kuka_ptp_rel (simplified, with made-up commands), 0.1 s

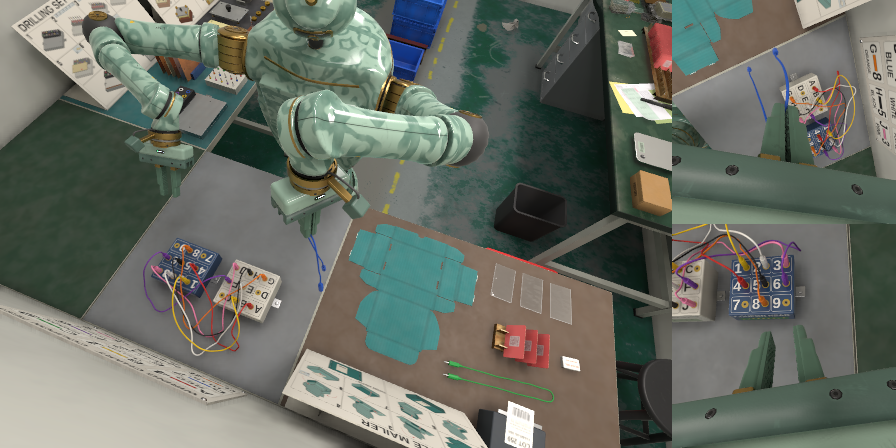R joints 123 66 -107 135 -137 79 -139, 495 -237 186, 60 12 -79, 20 -98 0, 21. L joints 136 28 -92 77 -121 132 57, 546 171 387, 18 2 -98, 81 -58 14, 2. Torso joints 258. Base. Camera 761 273 875, -44 -11 -89, -36 93 6

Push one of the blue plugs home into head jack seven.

R: PTP_REL {A1 -1.62, A2 -3.06, A3 0.78, A4 -0.15, A5 0.57, A6 -2.64, A7 -0.63}
L: PTP_REL {A1 -0.18, A2 -2.47, A3 0.79, A4 -0.70, A5 0.59, A6 1.73, A7 4.72}
L: GRIP(0.0)
